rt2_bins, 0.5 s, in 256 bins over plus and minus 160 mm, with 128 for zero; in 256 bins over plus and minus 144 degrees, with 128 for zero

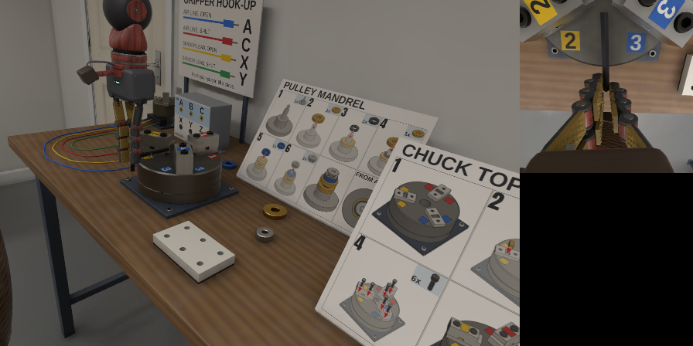R 400 -195 120, -1 0 -100, -32 -95 0, 7. Camera -149 -656 408, 87 28 -41, 35 -93 11

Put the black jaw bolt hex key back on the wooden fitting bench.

0 167 131 177 128 128 117 254
